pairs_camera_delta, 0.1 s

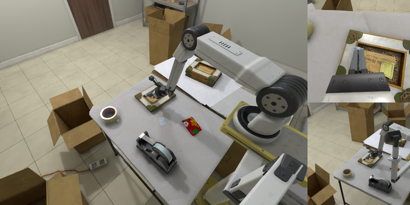R -31 -54 967, -66 12 74, 51 -65 56, 2. Camera 763, 0 -65 -76

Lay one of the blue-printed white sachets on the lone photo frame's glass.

position x=+7 y=-8 z=+10 rotation rx=+0.0 ry=+2.0 rz=+1.6 grip=-2
